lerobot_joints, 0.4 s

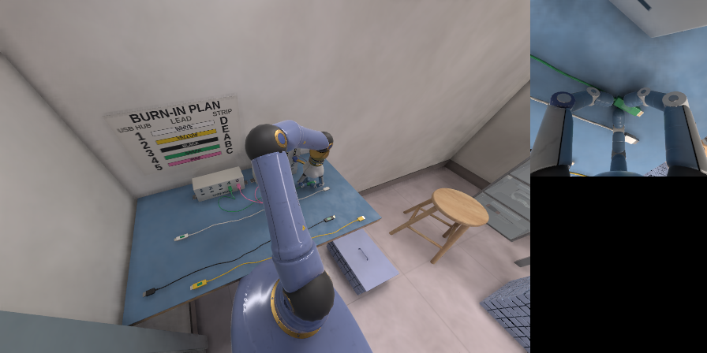R joints -7 47 -61 102 50 60 12, 448 -269 784, 5 1 -100, 8 -100 -1, 17, tips 0 -17 132, 14 8 132, -14 8 132. Torso joints 395. Base. Camera 14 122 1419, 64 -25 -73, -37 -93 0
{"j1.pos": -6.7, "j2.pos": 46.5, "j3.pos": -60.6, "j4.pos": 102.4, "j5.pos": 50.0, "j6.pos": 60.0, "j7.pos": 12.2, "grip.pos": 12, "thumb_x.pos": 0.0, "thumb_y.pos": -16.9, "thumb_z.pos": 132.4, "index_x.pos": 14.5, "index_y.pos": 8.3, "index_z.pos": 132.2, "middle_x.pos": -14.3, "middle_y.pos": 8.3, "middle_z.pos": 132.3, "t1.pos": 394.9, "forward.pos": 0.0, "left.pos": 0.0, "turn_left.pos": 0.0}

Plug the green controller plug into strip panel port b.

{"j1.pos": -7.7, "j2.pos": 46.8, "j3.pos": -61.6, "j4.pos": 102.8, "j5.pos": 50.7, "j6.pos": 60.4, "j7.pos": 11.9, "grip.pos": 9, "thumb_x.pos": 0.0, "thumb_y.pos": -14.8, "thumb_z.pos": 131.5, "index_x.pos": 11.4, "index_y.pos": 7.0, "index_z.pos": 131.0, "middle_x.pos": -11.2, "middle_y.pos": 7.0, "middle_z.pos": 131.1, "t1.pos": 394.7, "forward.pos": 0.0, "left.pos": 0.0, "turn_left.pos": 0.0}
